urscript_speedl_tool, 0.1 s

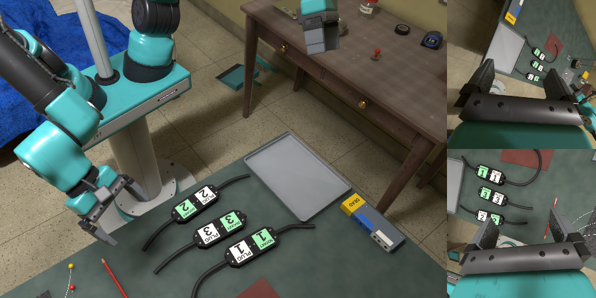R -193 613 332, 59 77 -25, -47 8 -88, 94. L 227 453 676, 18 80 -58, -55 -41 -73, 91. Camera 1621, 0 77 64, 100 0 0

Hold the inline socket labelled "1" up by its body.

speedl(in_tool([0.032, -0.032, 0.037, 0.16, -0.13, -0.33]), a=5) # right
rq_move(11) # right
speedl(in_tool([-0.045, 0.046, 0.129, 0.08, -0.31, -1.49]), a=5) # left
rq_move(8) # left
